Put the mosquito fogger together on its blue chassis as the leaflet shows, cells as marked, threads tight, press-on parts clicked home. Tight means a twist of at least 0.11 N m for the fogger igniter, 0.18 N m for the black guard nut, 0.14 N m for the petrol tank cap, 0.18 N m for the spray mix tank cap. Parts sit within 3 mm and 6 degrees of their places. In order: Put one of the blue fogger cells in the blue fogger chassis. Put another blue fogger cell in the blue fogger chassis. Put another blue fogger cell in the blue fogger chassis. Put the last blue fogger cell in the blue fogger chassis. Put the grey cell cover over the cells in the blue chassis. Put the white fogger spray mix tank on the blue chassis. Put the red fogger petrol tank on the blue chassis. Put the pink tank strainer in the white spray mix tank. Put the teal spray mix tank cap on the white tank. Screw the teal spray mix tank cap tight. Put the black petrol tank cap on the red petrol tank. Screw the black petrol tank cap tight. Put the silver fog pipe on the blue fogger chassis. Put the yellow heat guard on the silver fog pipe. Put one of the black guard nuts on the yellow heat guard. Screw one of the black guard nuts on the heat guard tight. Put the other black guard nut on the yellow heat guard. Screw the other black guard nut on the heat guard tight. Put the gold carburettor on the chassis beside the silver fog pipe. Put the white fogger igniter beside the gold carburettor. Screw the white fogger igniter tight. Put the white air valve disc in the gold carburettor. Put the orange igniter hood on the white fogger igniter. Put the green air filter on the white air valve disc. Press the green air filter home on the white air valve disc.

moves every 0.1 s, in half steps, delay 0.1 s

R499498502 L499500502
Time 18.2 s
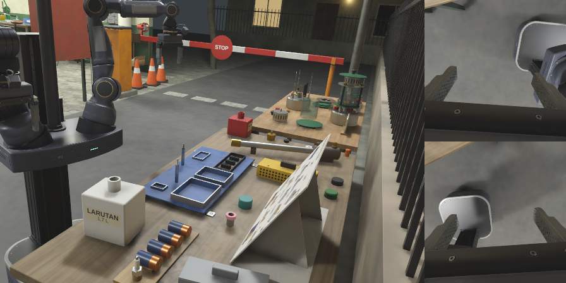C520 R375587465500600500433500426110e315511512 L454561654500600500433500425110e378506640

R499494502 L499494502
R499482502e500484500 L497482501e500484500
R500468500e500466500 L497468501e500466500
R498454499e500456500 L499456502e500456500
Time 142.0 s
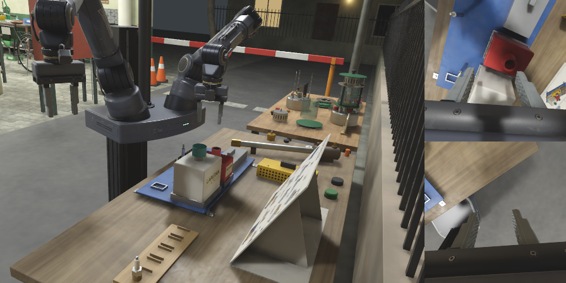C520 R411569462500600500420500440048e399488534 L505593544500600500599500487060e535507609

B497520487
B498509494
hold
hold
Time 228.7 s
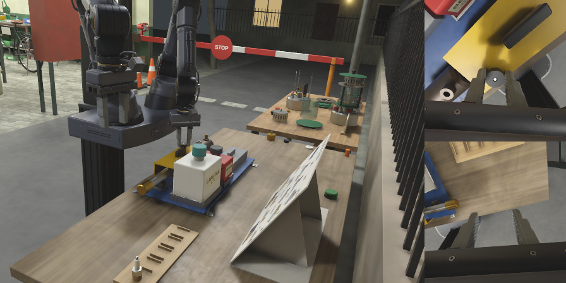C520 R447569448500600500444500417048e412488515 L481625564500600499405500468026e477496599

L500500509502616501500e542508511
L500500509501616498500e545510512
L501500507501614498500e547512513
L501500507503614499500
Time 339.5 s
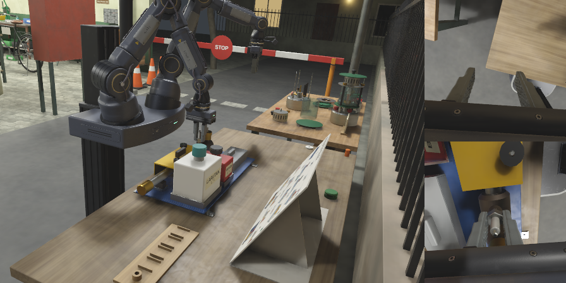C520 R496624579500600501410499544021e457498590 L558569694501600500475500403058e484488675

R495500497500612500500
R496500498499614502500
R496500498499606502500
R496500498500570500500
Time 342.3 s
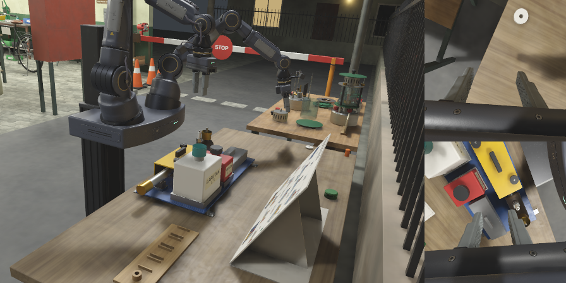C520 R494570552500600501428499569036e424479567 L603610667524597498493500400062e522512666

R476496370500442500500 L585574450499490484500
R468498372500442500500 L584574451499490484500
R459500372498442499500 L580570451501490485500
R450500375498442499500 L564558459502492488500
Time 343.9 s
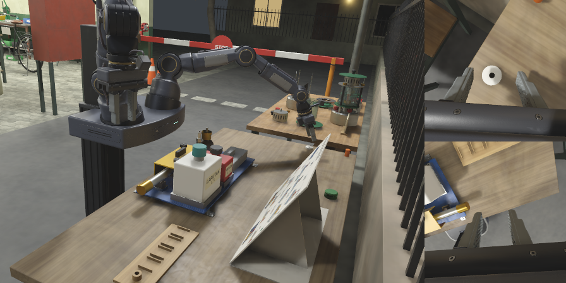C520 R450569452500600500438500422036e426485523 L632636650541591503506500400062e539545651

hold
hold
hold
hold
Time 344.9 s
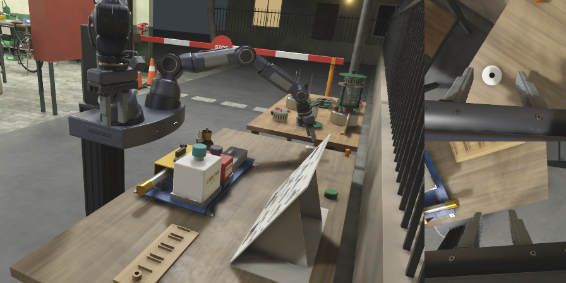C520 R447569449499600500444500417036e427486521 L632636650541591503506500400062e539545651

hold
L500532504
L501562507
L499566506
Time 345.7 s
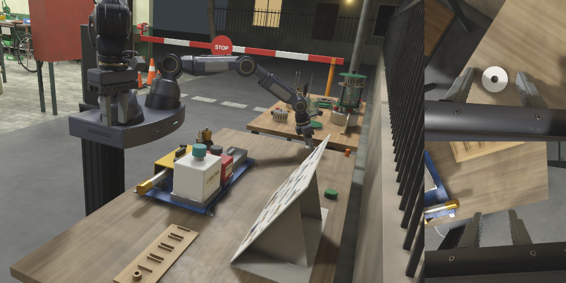C520 R447569449499600500444500417036e427486521 L632649651540592503506500400062e541555651

L497498501498500499495
hold
L497498501500500500495
hold
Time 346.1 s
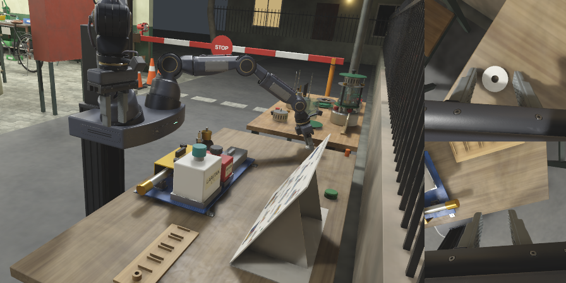C520 R447569449499600500444500417036e427486521 L632649651541591502506500400047e540555651

L498498499500500500495
hold
L497498501500500500495
hold
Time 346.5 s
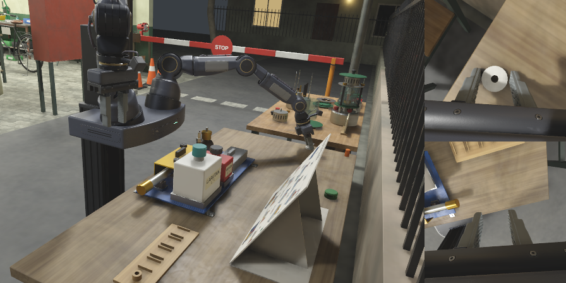C520 R447569449499600500444500417036e427486521 L632649651540591502506500400037e541555651

L499498502500500500495
hold
L498498499500500500495
hold
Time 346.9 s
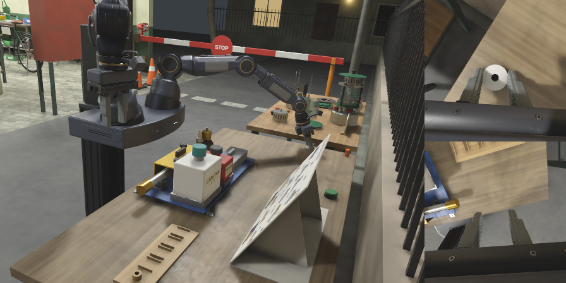C520 R447569449499600500444500417036e427486521 L632649651540592502506500400035e541555651

hold
hold
L488472498500496500500
L472444490500492500500
L443432475501488498500
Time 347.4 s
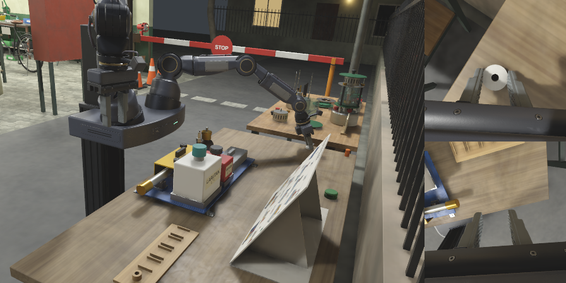C520 R447569449499600500444500417036e427486521 L632648651540592502506500400035e540553651

L411442463500484500500
L394452456500480500500
L385458453499478502500
L381462451501478503500
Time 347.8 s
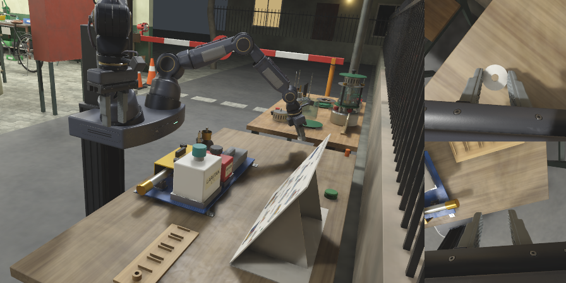C520 R447569449499600500444500417036e427486521 L618636645541591506516500401035e534528642

L385464453501480503500
L382464449500480500500
L383464452500478500500
L385464453502478501500
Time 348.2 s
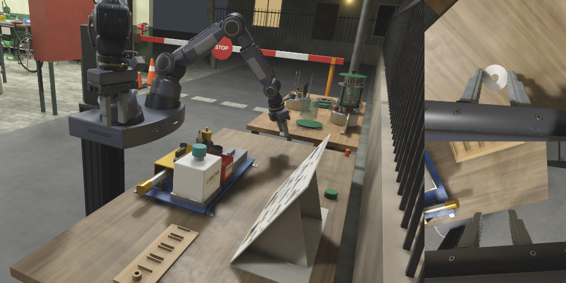C520 R447569449499600500444500417036e427486521 L590627633539591513532499405035e520511625

L384464450501480503500
L384464450501480503500
L382464449502478501500
L386466451500478500500
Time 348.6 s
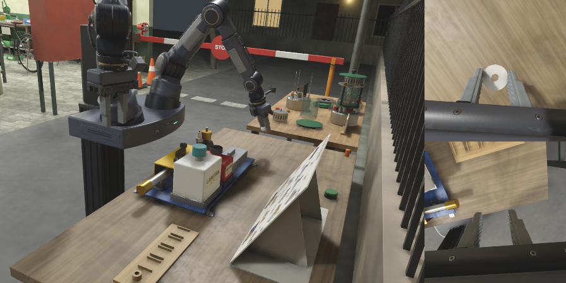C520 R447569449499600500444500417036e427486521 L566619622536592518547500412035e500501609

L384466450500480500500e385474460
L385464453502480501500
L383464452502478501500
L383464452499478502500
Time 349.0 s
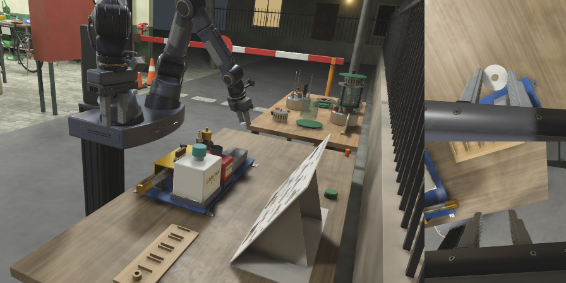C520 R447569448499600500444500417036e428486521 L544613613533591523558500419035e475495599

L386466451499480502500
L386470451500480500500
L389478453502480501500
L413498463501484503500
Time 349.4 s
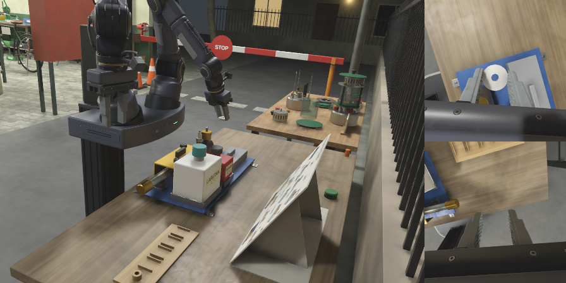C520 R447569448499600500444500417036e428486521 L516604601529591529571499430035e449493599

L441518474499490502500
L472518488
L490508497500498500500
hold
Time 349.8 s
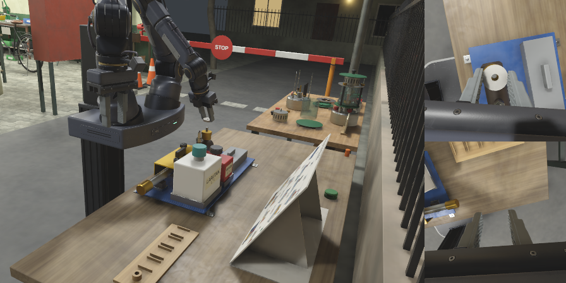C520 R447569448499600500444500417036e428486521 L503606595526591531577500436035e438496599

hold
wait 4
L501500503
hold
hold
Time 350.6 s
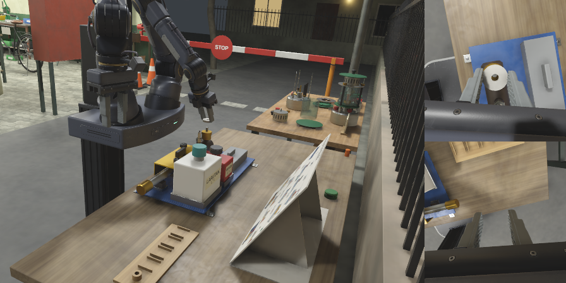C520 R447569448499600500444500417036e428486521 L503606595526591531577500436035e438496598

hold
L498518504
L498536504
L500538504
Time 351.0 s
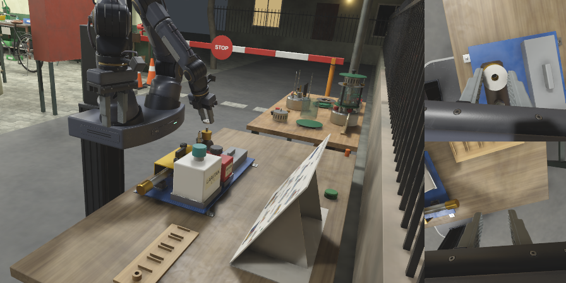C520 R447569448499600500444500417036e428486521 L503608595526591531577500436035e439497597

L498526504
L498512504497500501500
hold
hold
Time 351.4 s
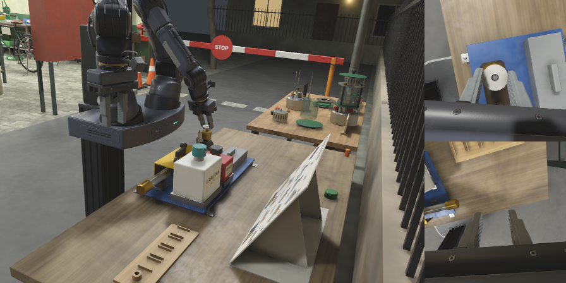C520 R447569448499600500444500417036e428486521 L503614595526591531577500436035e441499593

L499506502
L499514502
L499518502
L499516502
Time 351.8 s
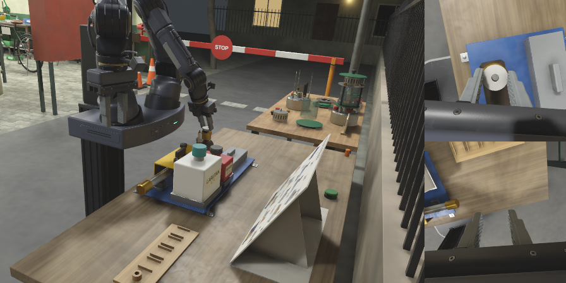C520 R447569448499600500444500417036e428486521 L503616595526592531577500436035e442500592

hold
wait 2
L498500504500500500518
hold
hold
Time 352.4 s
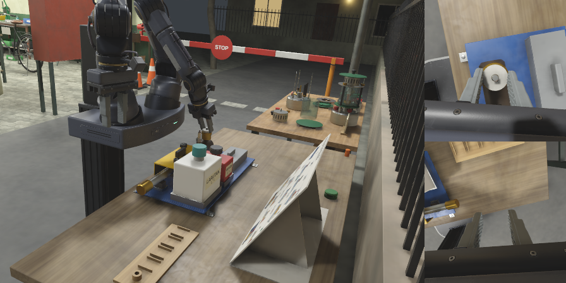C520 R447569448499600500444500417036e428486521 L503617595526592531577500436035e442501590

hold
hold
hold
hold
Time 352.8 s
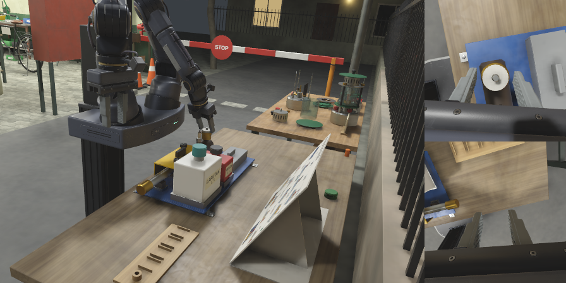C520 R447569448499600500444500417036e428486521 L503617595526592531577500436053e442501590

hold
L499474502
L499448502
L499438502
L501446503
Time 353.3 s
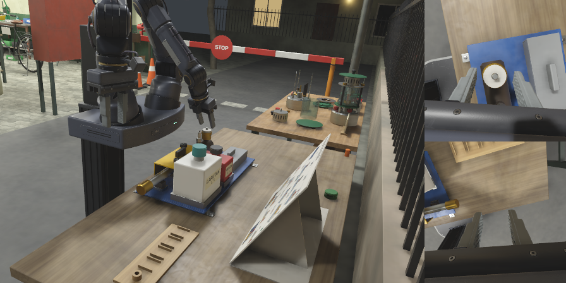C520 R447569448499600500444500417036e428486521 L503610595526592531577500436053e440498594

L501466503
hold
L499498502
hold
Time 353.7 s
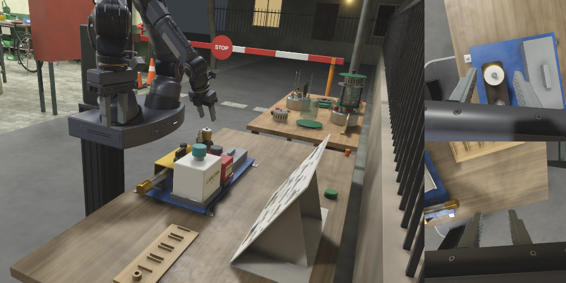C520 R447569448499600500444500417036e428486521 L503605595526592531577500436053e438495600

B500501499
B502505491
B507514476
B512524458
